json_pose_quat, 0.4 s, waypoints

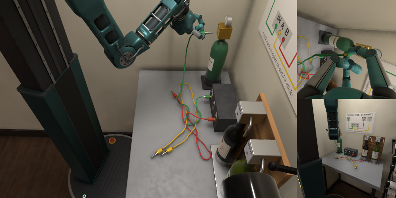R 370 382 1062, 57 49 -66, 78 -7 62, 23, tips 0 29 107, 12 7 148, -14 8 150. Base. Camera 458 -484 1636, -23 61 -76, 95 33 -3
{"arm": {"position": [0.370, 0.382, 1.062], "rotation": [0.056, 0.606, 0.679, 0.410], "gripper": 0.023, "thumb": [0.000, 0.029, 0.107], "index": [0.012, 0.007, 0.148], "middle": [-0.014, 0.008, 0.150]}, "base": [0.000, 0.000, 0.000]}

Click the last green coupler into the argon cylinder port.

{"arm": {"position": [0.394, 0.395, 1.060], "rotation": [0.052, 0.605, 0.682, 0.409], "gripper": 0.009, "thumb": [0.000, 0.030, 0.106], "index": [0.000, -0.001, 0.141], "middle": [0.001, 0.000, 0.141]}}
